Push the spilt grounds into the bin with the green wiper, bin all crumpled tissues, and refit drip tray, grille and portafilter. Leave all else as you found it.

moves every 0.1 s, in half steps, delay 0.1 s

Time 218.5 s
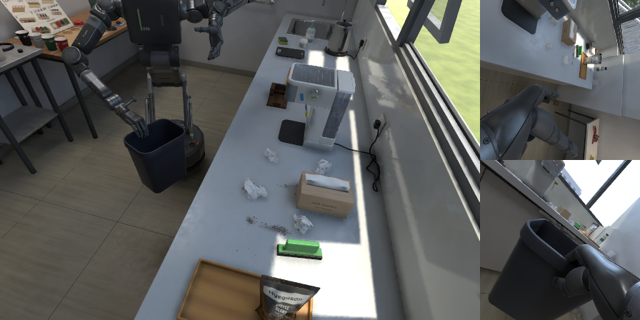C543 R392721524539588473573453451000t516538624i521554625m504552625r488552621l473561608e299654588 L470606538444498417450421536096t515512623i521394624m504394625r487393622l472396602e519578655

L481514510521496563500
L482508508519494567500
L485502505517492570500
L492498502516490572500e503510502
L498492499515486573500
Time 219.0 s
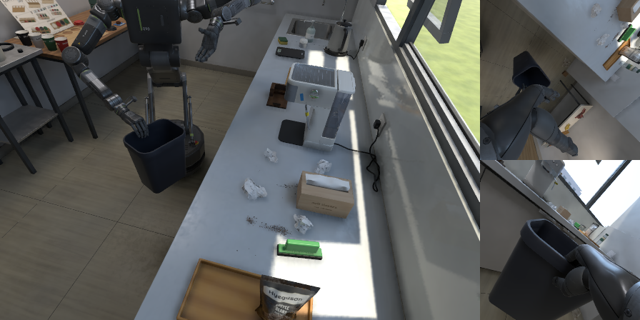C543 R392721524539588473573453451000t516537624i521554625m504552625r488552621l473561608e299654588 L467608539457480412508402518096t515512623i521394624m504394625r487393622l472396602e520581656

L505486496516482576500e502506504
L513486494515480578500e502508504
L522484490513476577500e504510505
L535488488513474577500e504516505
L544492488513470577500e506516506
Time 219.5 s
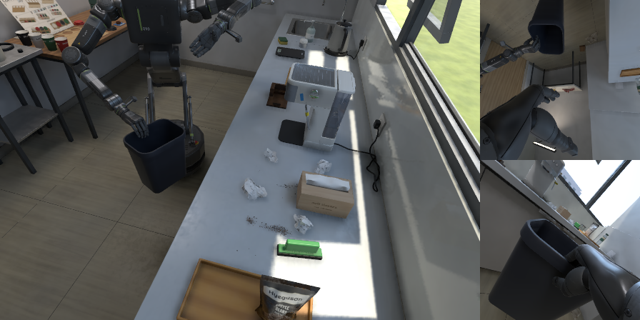C543 R392721524539588473573453451000t516537624i521554625m504552625r488552621l473561608e299654588 L474605536494475403569429514096t515512623i521394624m504394625r487393622l472396602e521583656

L556496486514464580500e506516506
L562504489514464575500e504514505
L565512491514464572500e502510504
L567520495514462568500e502512504
Rt501535482i499485494r500496498 L567528500513460565500e502510504
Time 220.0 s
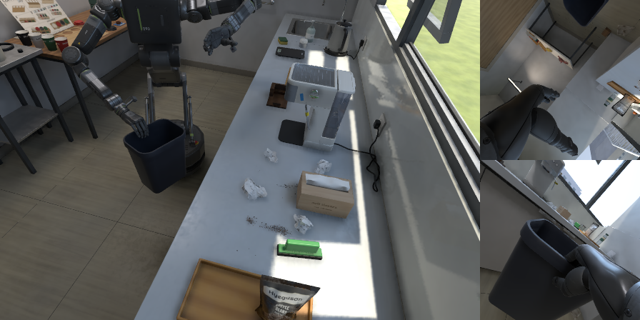C543 R392721524539588473573453451000t516538624i521554625m504552625r488552621l473561608e299655588 L493609533539500408591486538096t515512623i521394624m504394625r487393622l472396602e522587658

L569536505515458562500e502510504
L564542509517460558500e502510504
L558550515516460556500e502508504
L554552519516462553500e502510504
L547552523518464549500e502510504
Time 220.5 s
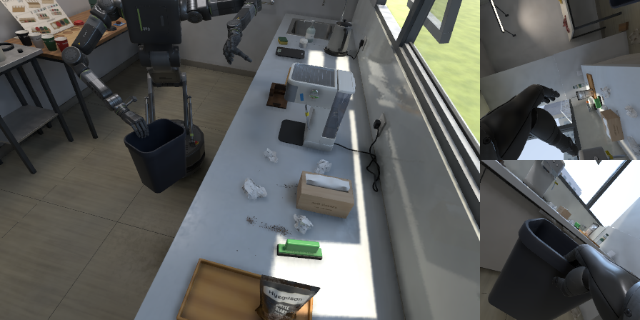C543 R392721524539588473573453451000t515537624i522553625m504552625r487552621l473561608e299654588 L512623536559541430567523570096t515512623i521394624m504394625r487393622l472396602e523590659

L541552526518464545500e502508504
L531552530518466541500e501504503
L524550530516470537500e501504503
L518544529515472534500e502508501
L514540529515476530500e501502503
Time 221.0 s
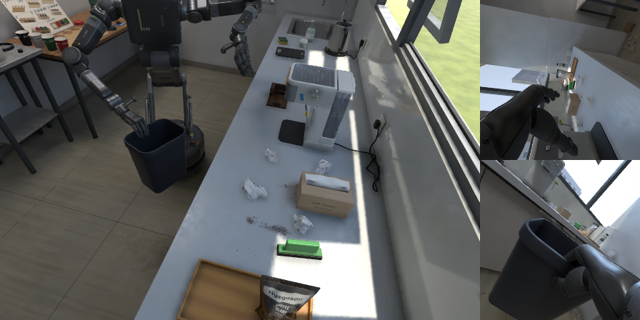C543 R392721524539588473573453451000t515537624i522553625m504552625r487552621l473561608e299654588 L521639544554573457531530590096t515512623i521394624m504394625r487393622l472396602e524592660

L510536527513478526500e500502500
L508528523510482522500e500502500
L504524521511484518500e502506501
L501520519508488514500e500502500
Rt502535481i498485493r501494497 L499514513506492510500
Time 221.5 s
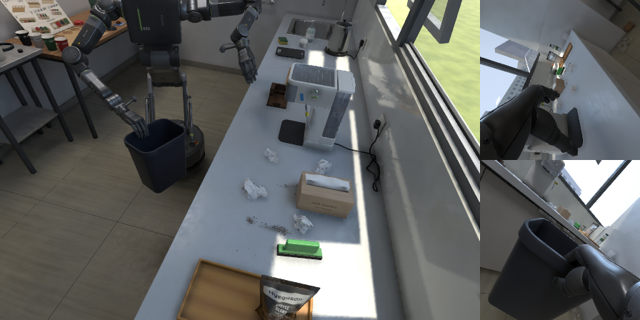C543 R392721524539588473573453451000t515537624i522553625m504552625r487552621l473561608e299654588 L523649551544586474510524597096t515512623i521394624m504394625r487393622l472396602e524593661

L498504508503496506500
L497498505502498501500
L498498503
hold
hold
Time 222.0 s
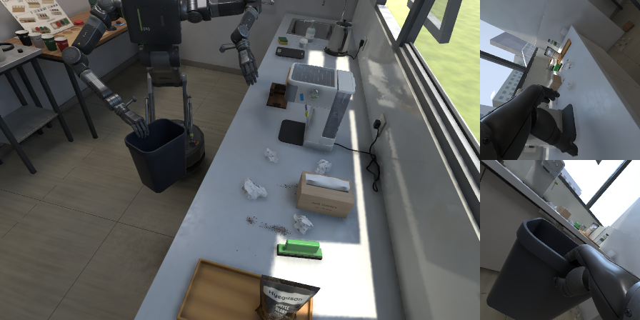C543 R392721524539588473573453451000t515537624i523553625m504552625r488552621l473561608e299655588 L523650552542588476507523597096t515512623i521394624m504394625r487393622l472396602e524593660

hold
hold
R499494502499500497500 L496496502
L495492504
L495492504
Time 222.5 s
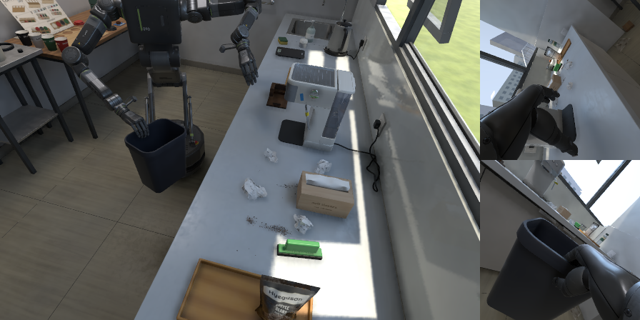C543 R392721524539589474573453451000t515537624i523552625m504552625r487552621l473561608e299654588 L523650552542588476508522597096t515512623i521394624m504394625r487393622l472396602e524593661

hold
hold
hold
B503500499
Rt503536481i496485493 B510500498
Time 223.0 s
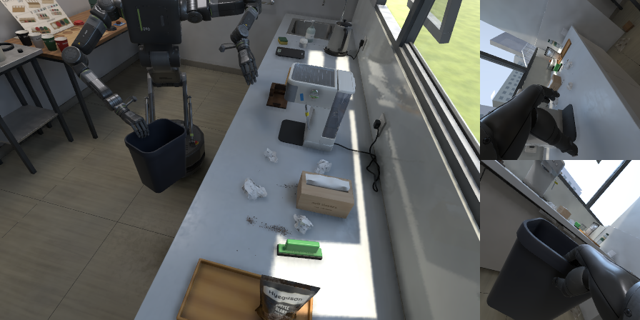C543 R392721524538589474573453451000t515537624i523552625m504552625r487552621l473561608e299654587 L522649552542588476508523597096t515512623i521394624m504394625r487393622l472396602e524593660

R497496501 B519500496
B528500494
Ri501488495 B536500492
B543500491
B549499490
